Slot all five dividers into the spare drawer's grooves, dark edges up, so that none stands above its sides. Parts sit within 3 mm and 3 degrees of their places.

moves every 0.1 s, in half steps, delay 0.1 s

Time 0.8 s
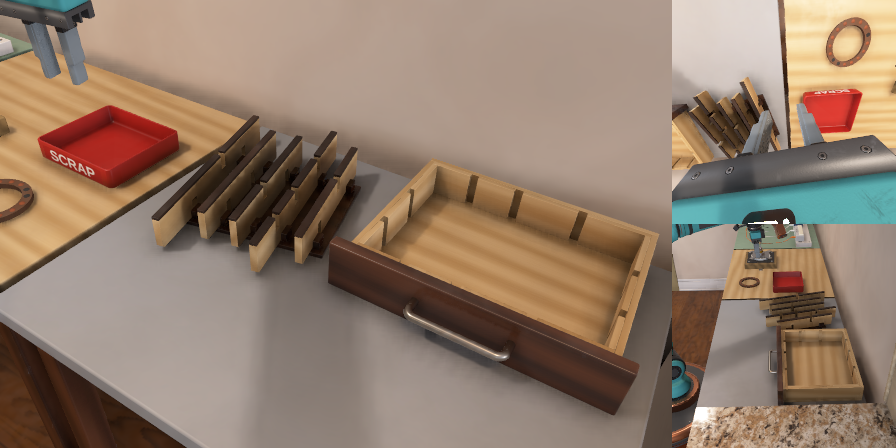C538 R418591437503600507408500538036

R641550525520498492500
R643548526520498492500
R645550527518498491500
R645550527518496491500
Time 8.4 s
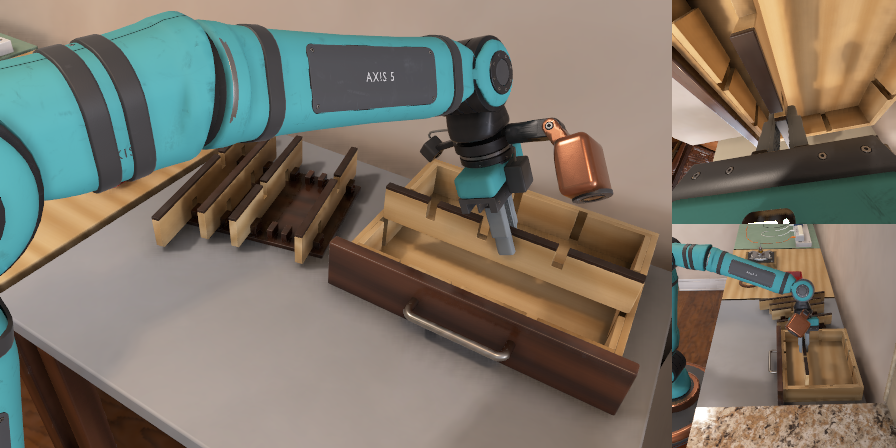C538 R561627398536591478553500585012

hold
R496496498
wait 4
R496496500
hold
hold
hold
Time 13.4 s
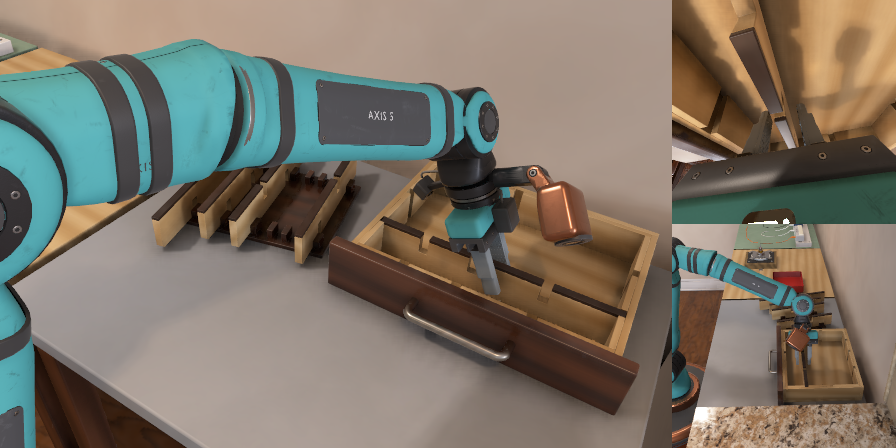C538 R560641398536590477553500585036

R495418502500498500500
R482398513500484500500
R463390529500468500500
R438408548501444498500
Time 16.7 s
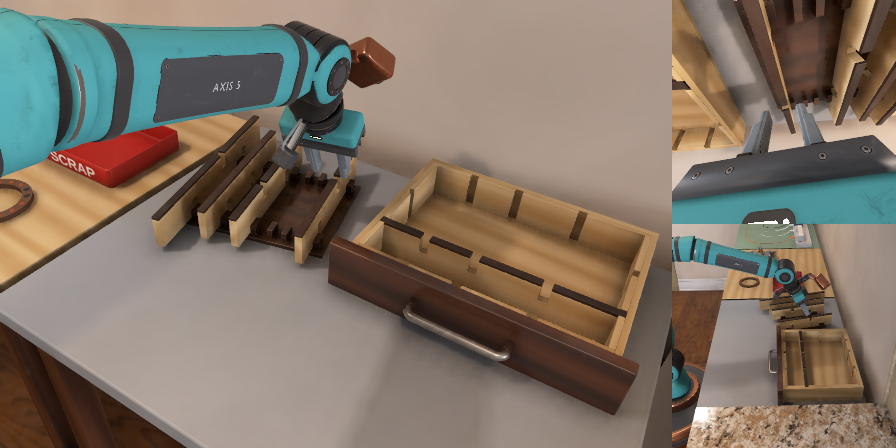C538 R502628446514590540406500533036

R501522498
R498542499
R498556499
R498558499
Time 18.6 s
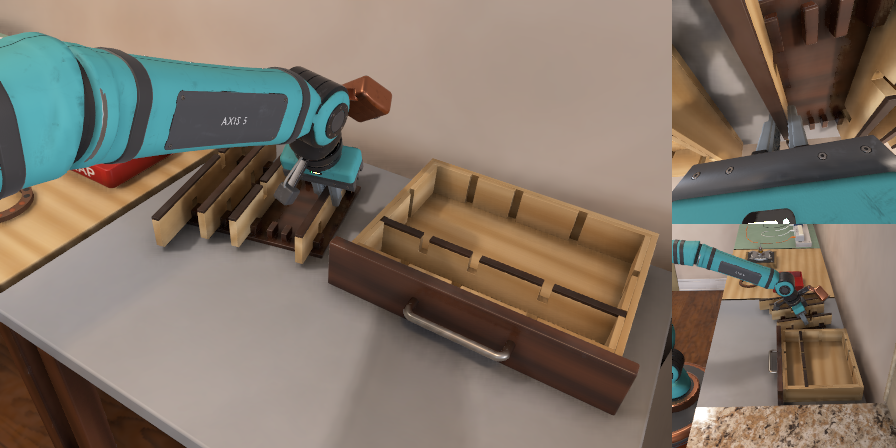C538 R502641446514590540406500533012

R501422498
R504396497
R512380493500502500500
R540384482500506500500
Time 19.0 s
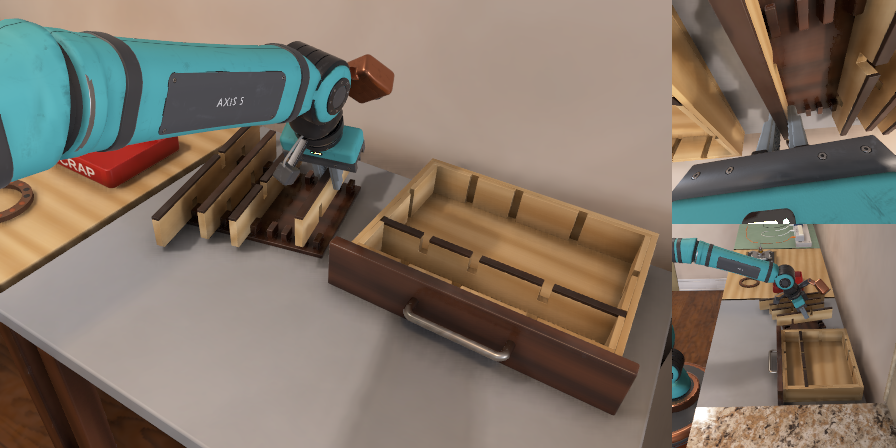C538 R502630445514590540406500533012

R574402468500512500500
R605434456500516500500
R621462449500518500500
R630482444500520500500
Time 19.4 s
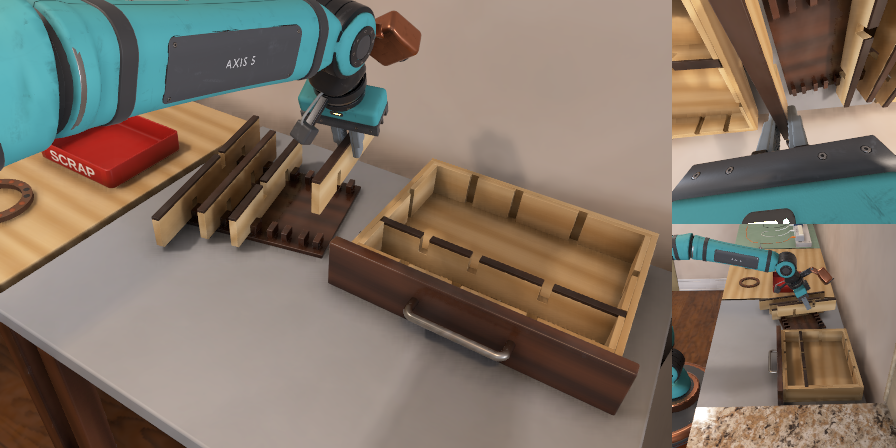C538 R513616441516591539408500539012

R633494443501520498500
R628506445501520498500
R617516449499518497500
R592532459498514499500
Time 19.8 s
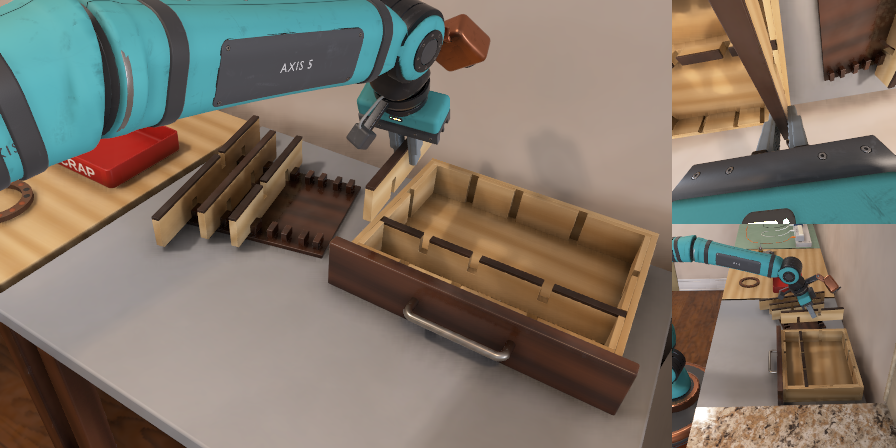C538 R534615432520590538412499548012

R564542469498510499500
R537544480
R516540490
R504532496501502498500
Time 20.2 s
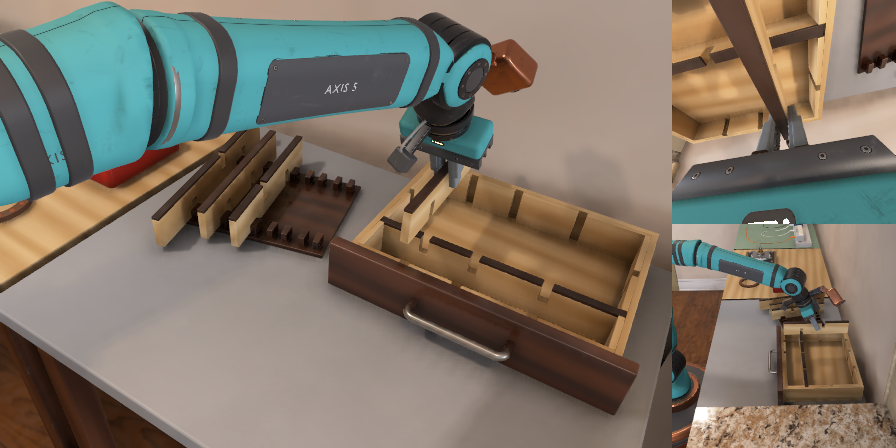C538 R544622428522591536415500553012

R501522498
R498516499
R498512499
hold
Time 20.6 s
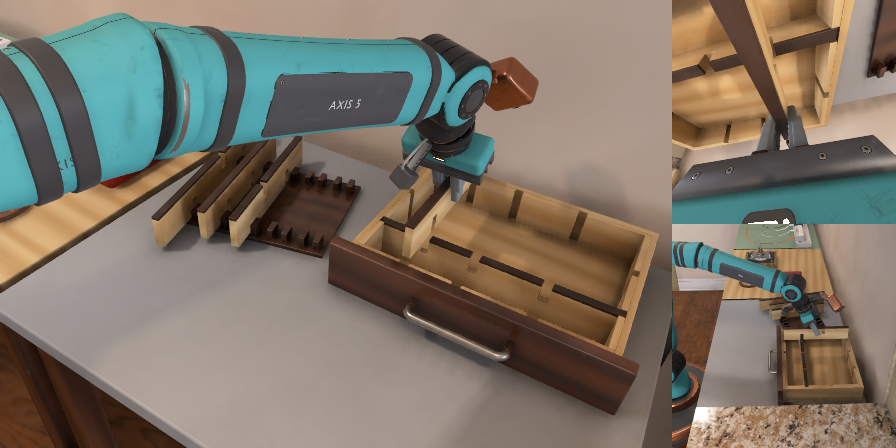C538 R545626427523590536415500553012

hold
hold
R496496498
hold
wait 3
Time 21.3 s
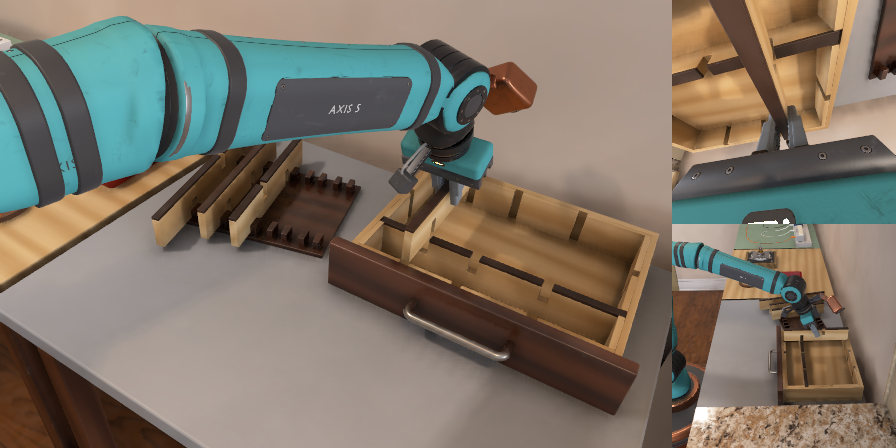C538 R545627427523590536415500553012

hold
R496496498
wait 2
R496498498
R496502498
R498506499
R498508499
R498510499
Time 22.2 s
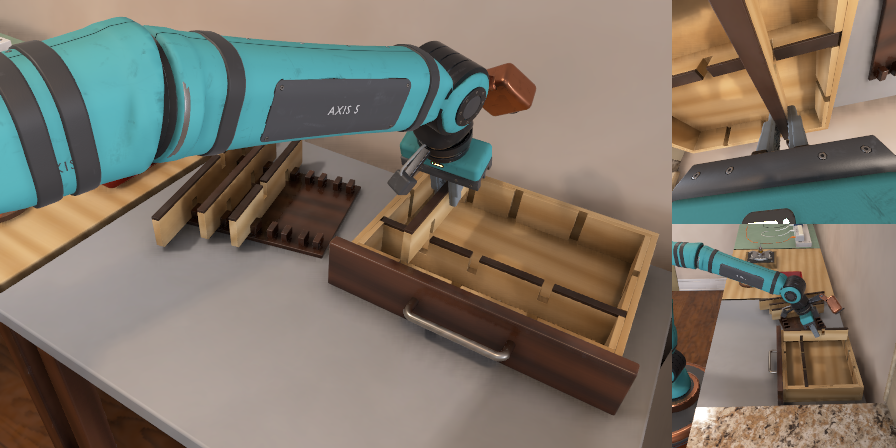C538 R545628427523590536415500553012

R498512499
R498516499
R498520499
R496524498
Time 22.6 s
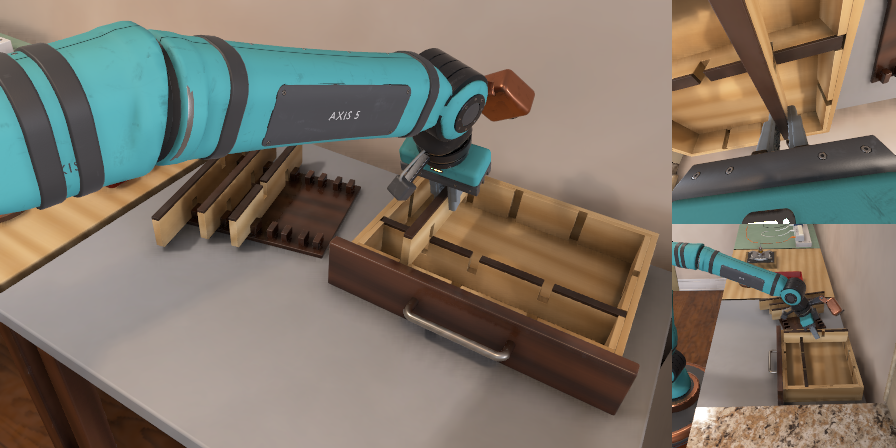C538 R545630427523590536415500553012

R496530498
R496534498
R498536499
R498534499
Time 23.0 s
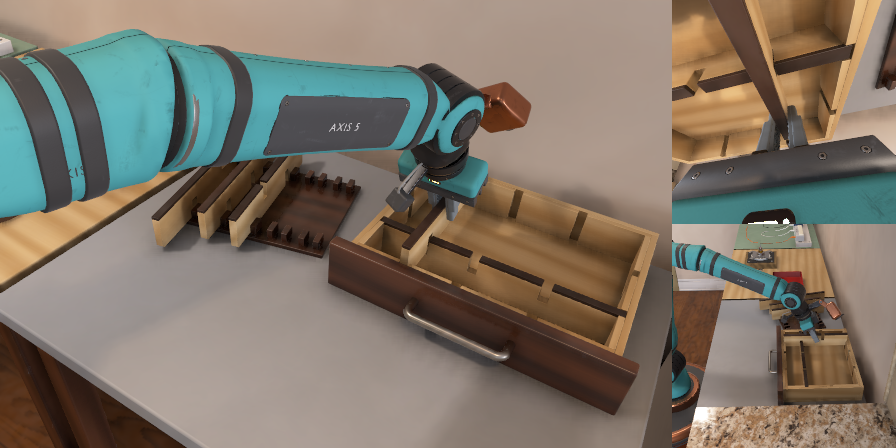C538 R545636427523590536415500553012

R498530499
R498522499
R498516499
R496510498
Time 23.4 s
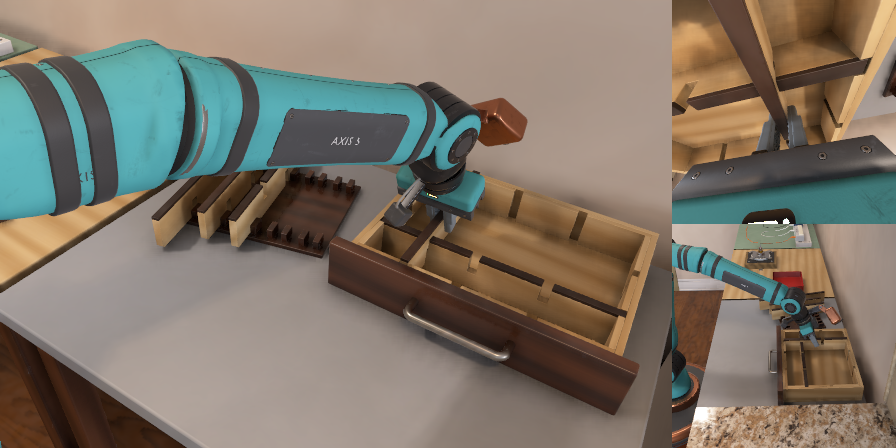C538 R545641427523590536415500553012

R496506498
hold
hold
hold
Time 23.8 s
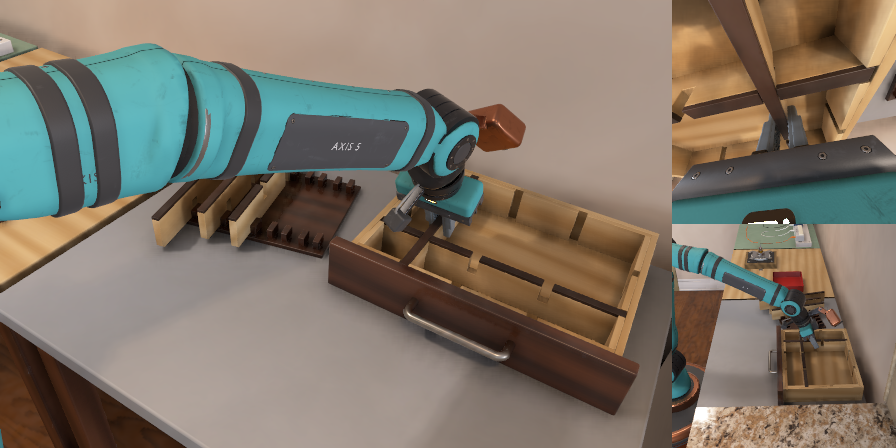C538 R545642427523590536415500553012

hold
R498496499500500500524
hold
hold
R498498499
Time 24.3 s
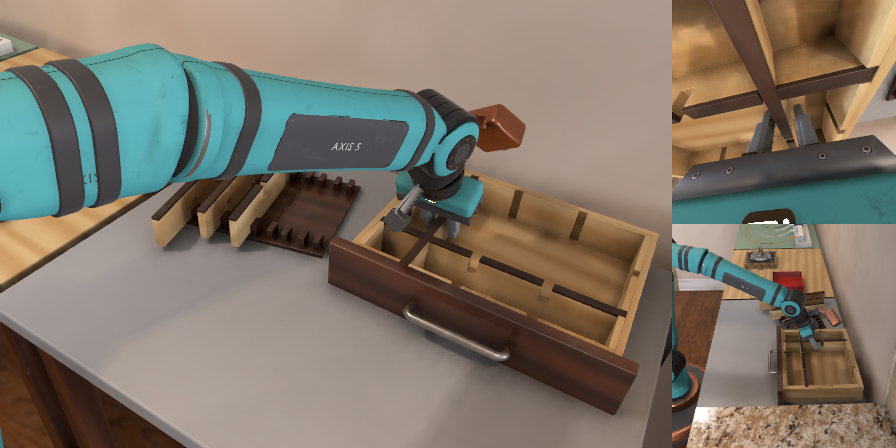C538 R545642427523590536415500553036

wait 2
R498482499
R496464498
R496434498
R493412501
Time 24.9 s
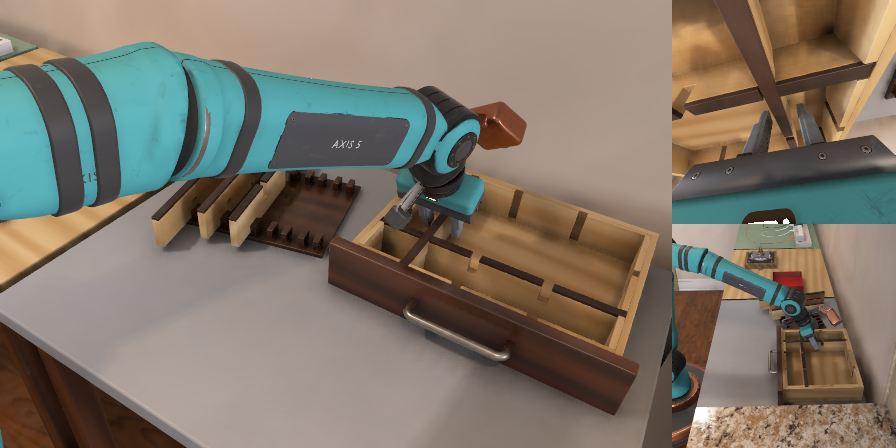C538 R545639427523590536415500553036

R473394509500498500500
R446392520499494502500
R410410533497492501500
R382440544496488503500
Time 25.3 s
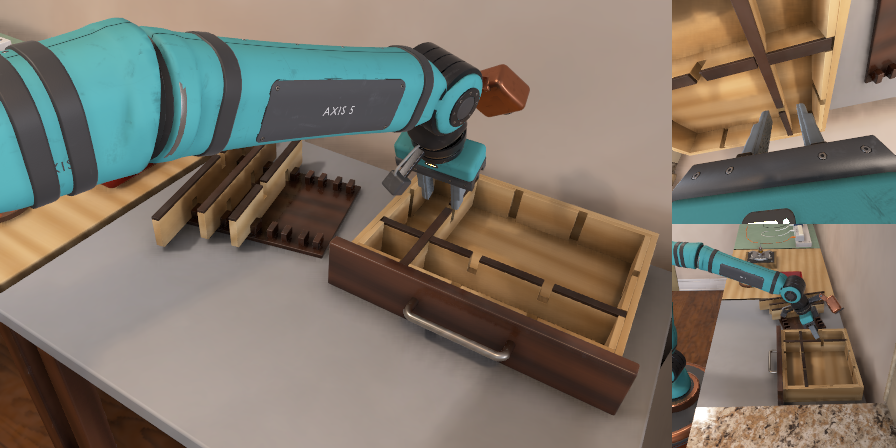C538 R540624429522591536415500552036

R366468550495488502500
R358484552495486502500
R355494553495486502500
R354498555496486503500
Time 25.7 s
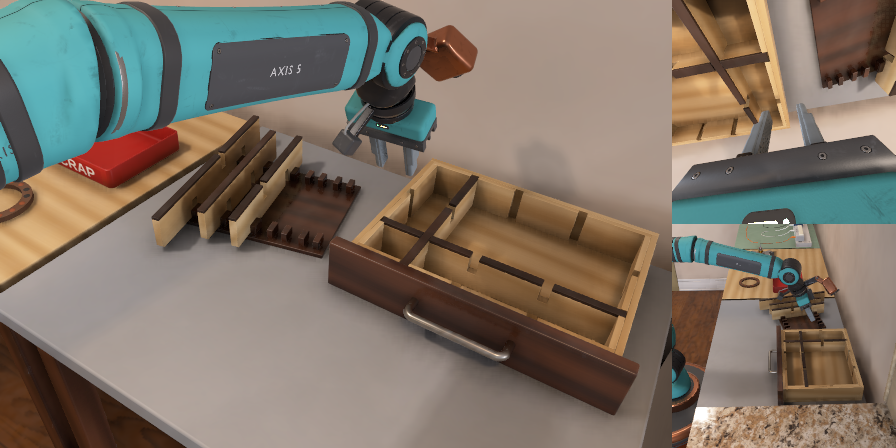C538 R520619437519592535411500546036

R353498554496486504500
R353498554496486504500
R355504553496486504500
R363514551496486503500
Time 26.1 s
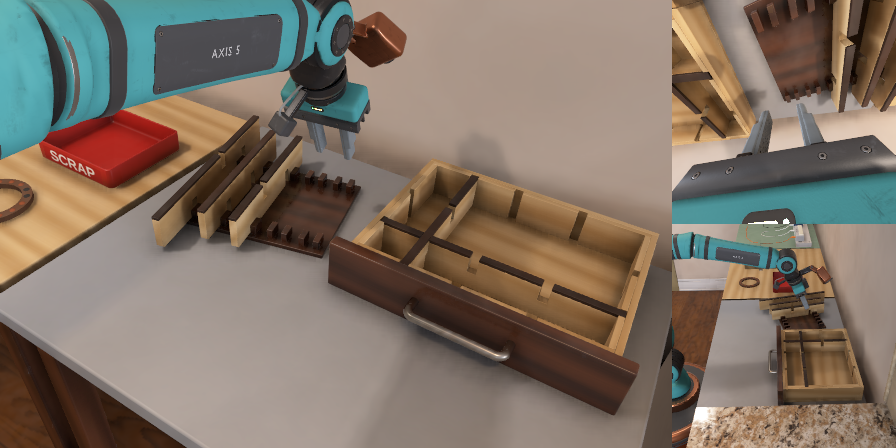C538 R497619446515593534408500540036

R385528543496488503500
R410538533
R443540521499494502500
R466536510499496502500
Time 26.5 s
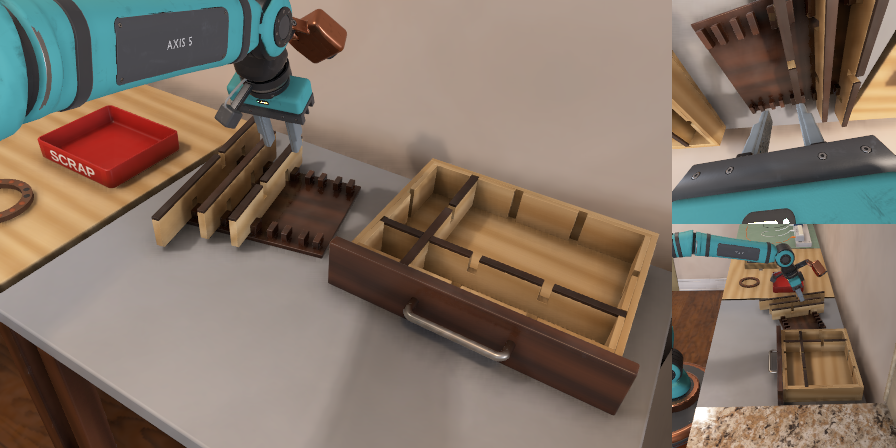C538 R480623453512594532406501534036

R483528503
R493520501
hold
hold
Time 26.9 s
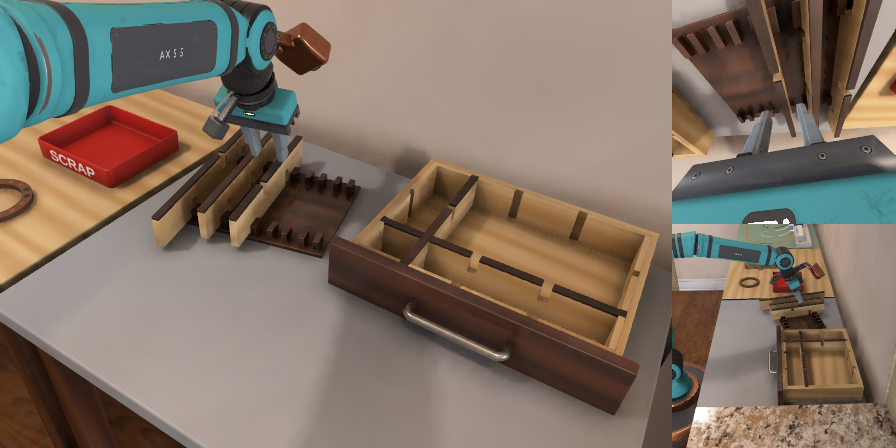C538 R477628454511594532406500533036

hold
R499498497
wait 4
R501498498
hold
hold
R501510498
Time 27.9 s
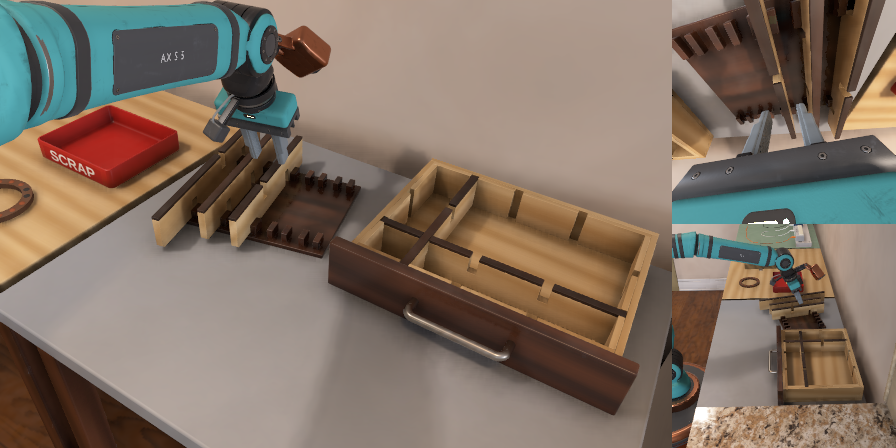C538 R477628454511594532405500533036

R501524498
R501544498
R499556497
R499558497
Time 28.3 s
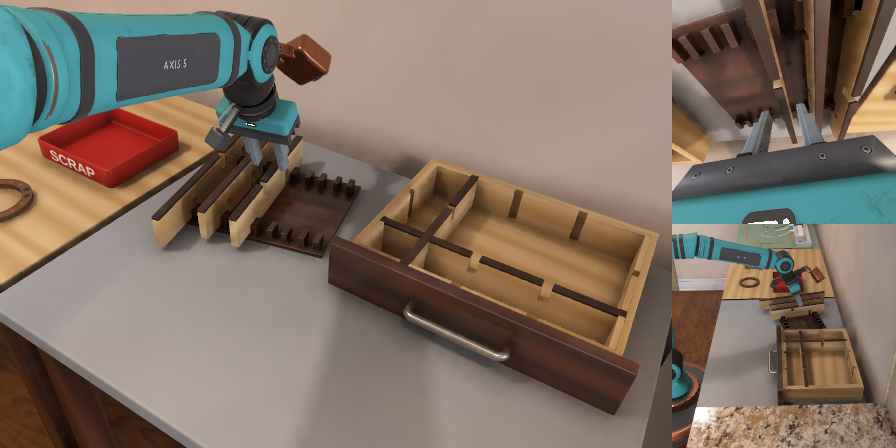C538 R477634454511594532405500533036

R499550497
R499540497
R499530497
R499520497
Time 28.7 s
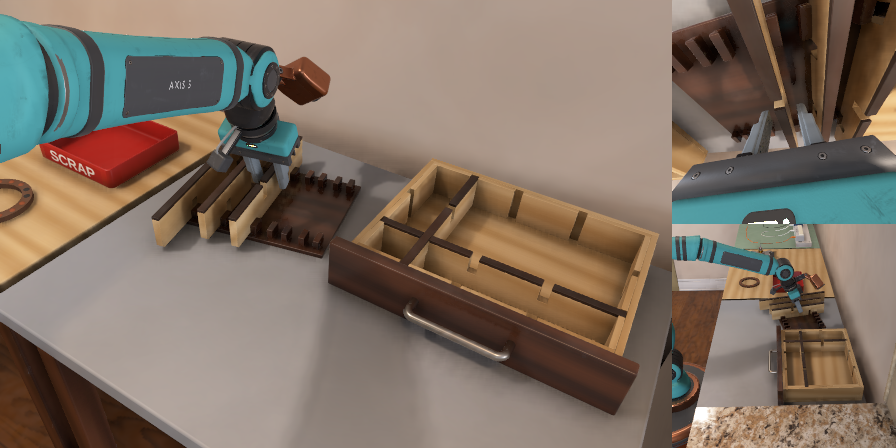C538 R477641454511594532405500533036

hold
hold
R501500498500500500464
R500498500
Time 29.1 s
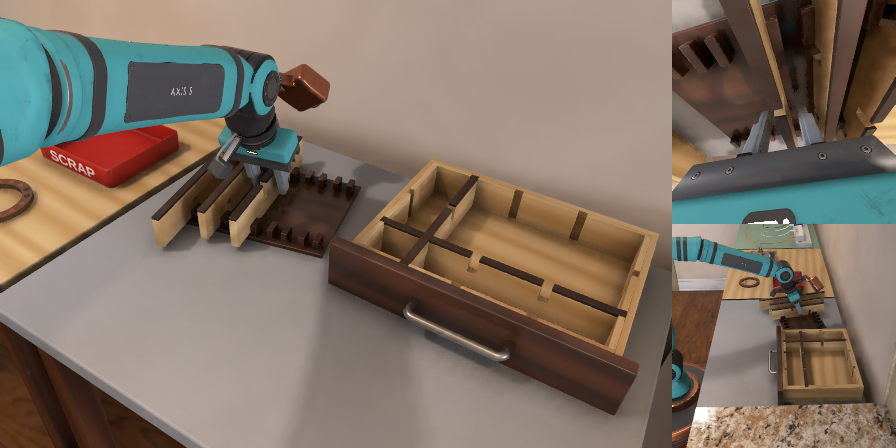C538 R477643454511594532405500533031

hold
hold
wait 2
R499484497
R499468497
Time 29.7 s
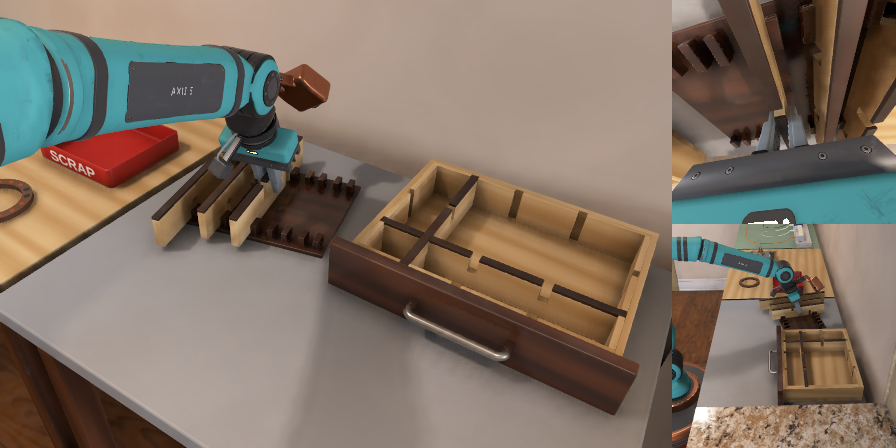C538 R477643454511594532406500533012

R499442497
R501418498500502500500
R507392495500506500500
R518376491500516500500
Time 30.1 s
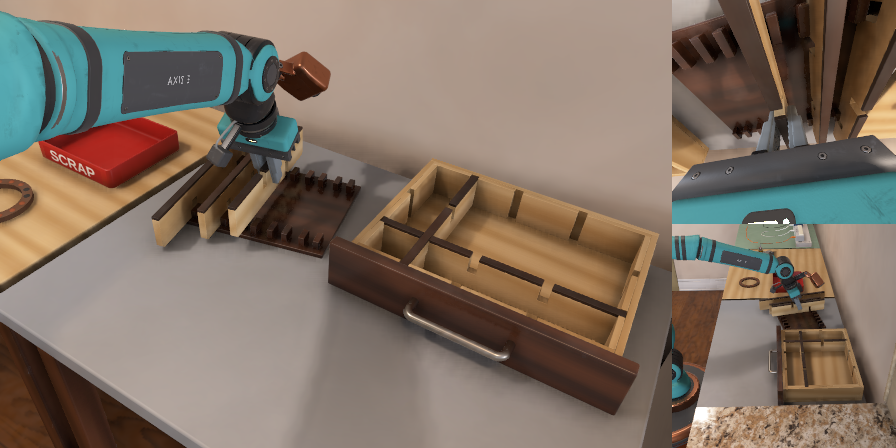C538 R477634454511594532406500533012

R545384478500540500500
R574406463500564500500
R597440452501584498500
R609466447501592498500
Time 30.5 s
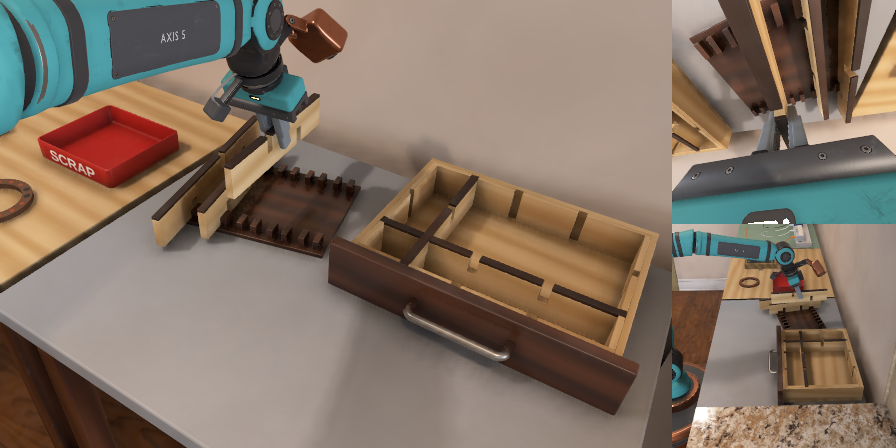C538 R485618450517594529415499553012

R613484444499596497500
R612494442499598497500
R612496442499600497500
R610496441499600497500
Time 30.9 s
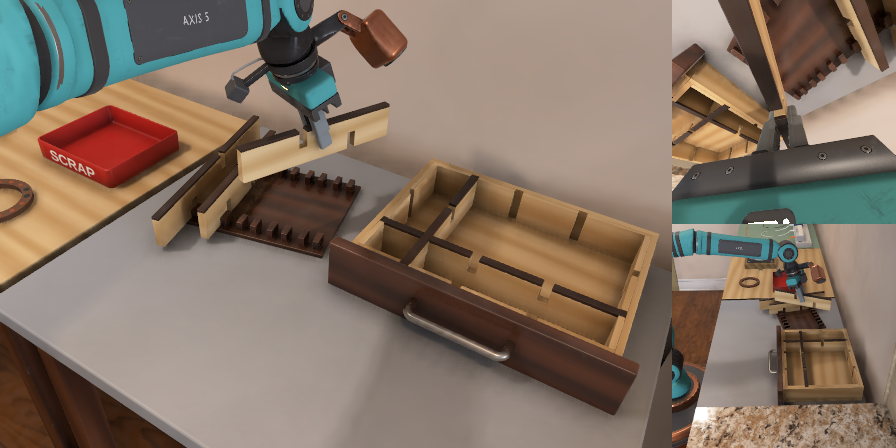C538 R504615441531594514459499591012

R610498441498600499500
R607500442498598499500
R607500442498598499500
R605498441498600499500
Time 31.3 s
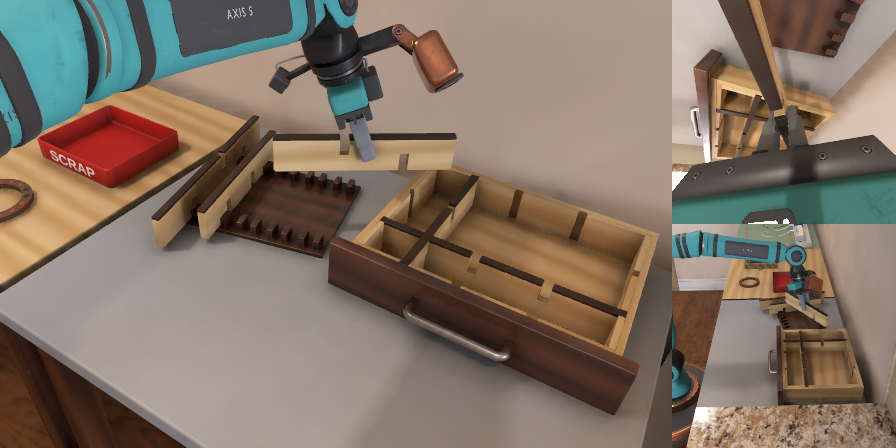C538 R519615433534594499505499600012

R604498440498600499500
R604498440498600499500
R603500442498598499500
R602500443498598499500
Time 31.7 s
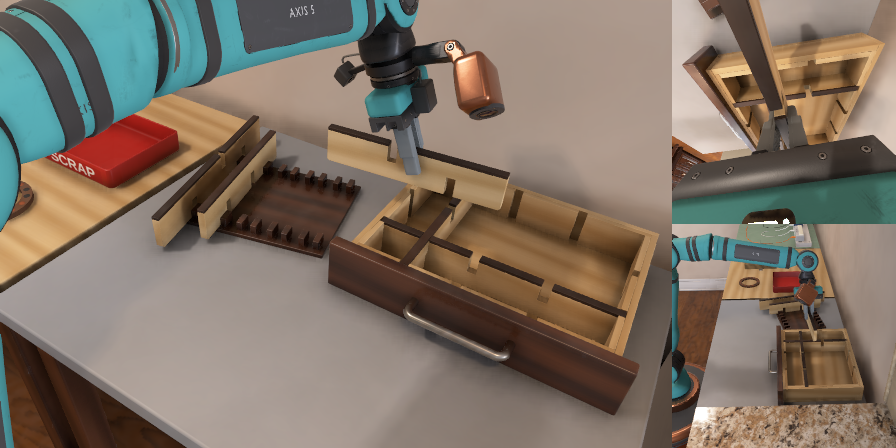C538 R535615424528594482556500583012

R599500444498598499500
R599500444498600499500
R598500446497600501500
R598498446499598502500
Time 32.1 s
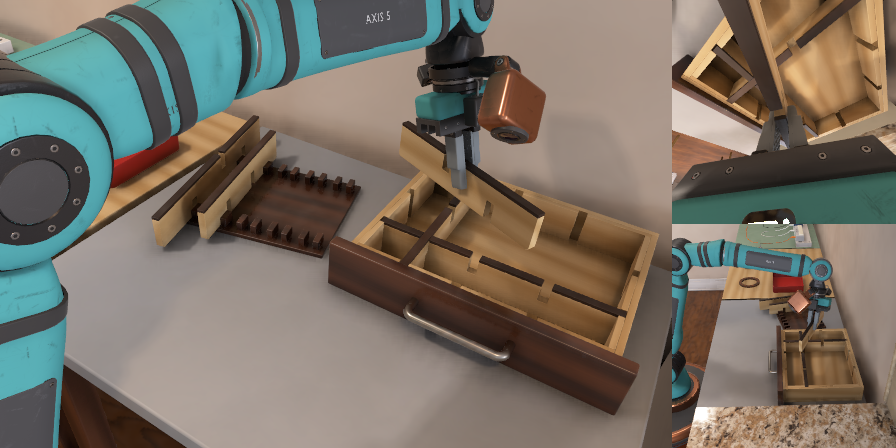C538 R553615414513594468593500536012

R597498448499598502500
R596500450498598499500
R593506452498596499500
R589514455498590499500
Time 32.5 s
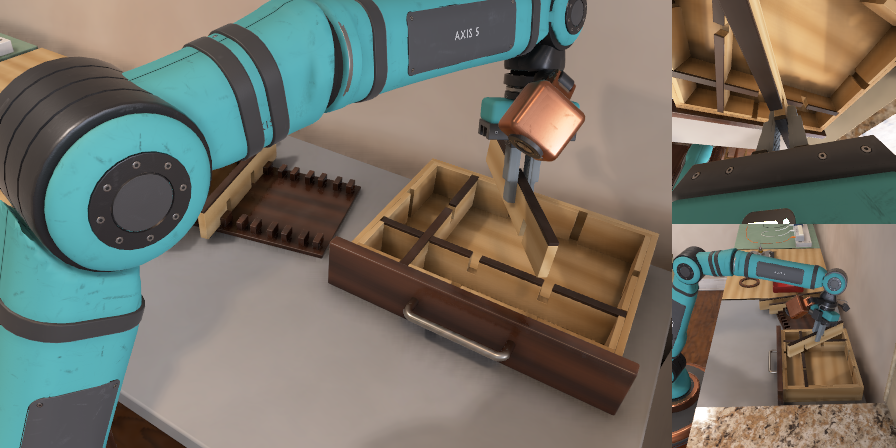C538 R569616406494594466599500483012

R575528461500576500500
R557538470500558500500
R533542483500536500500
R515540492
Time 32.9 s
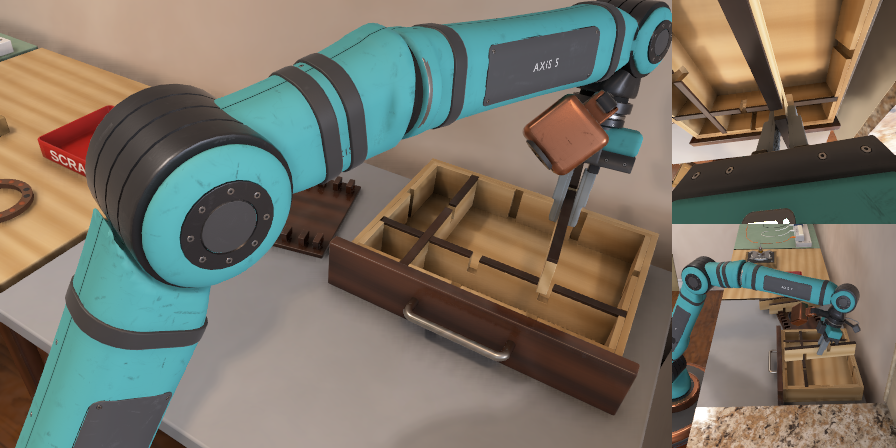C538 R579620402483594470587500451012

R504532496
R499526497
R499518497
R498512499
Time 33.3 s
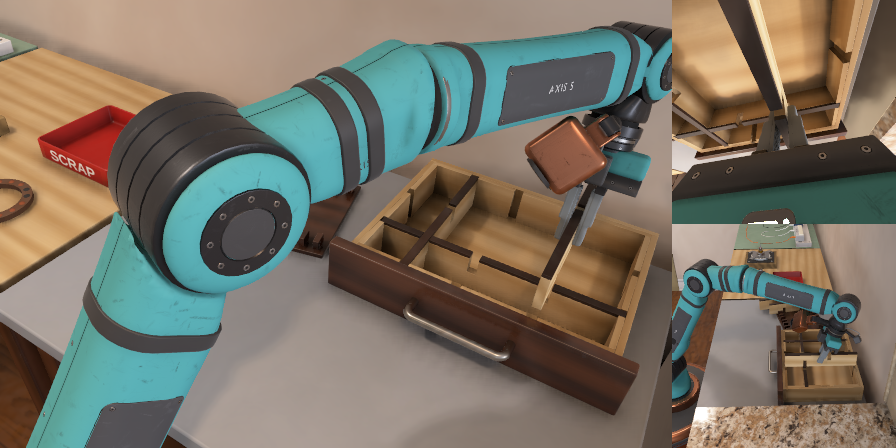C538 R580626401482594471585500447012

R498506499
hold
hold
hold
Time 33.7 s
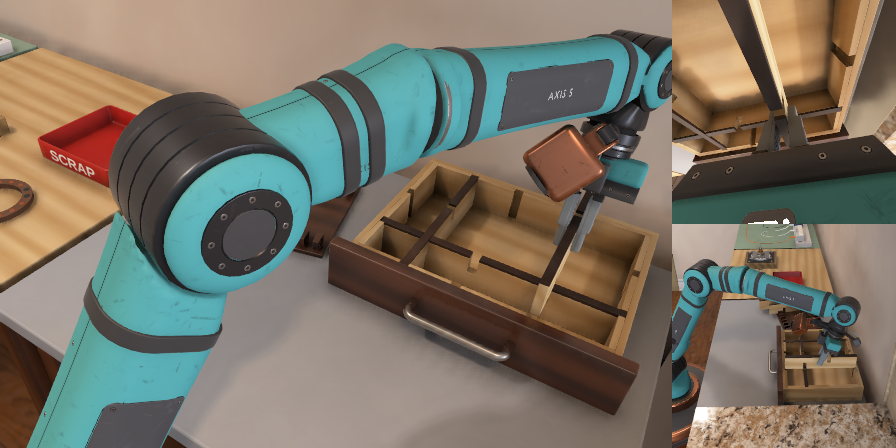C538 R580627401482594471585500447012

hold
hold
hold
R496496500
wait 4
R498498499
R498502499
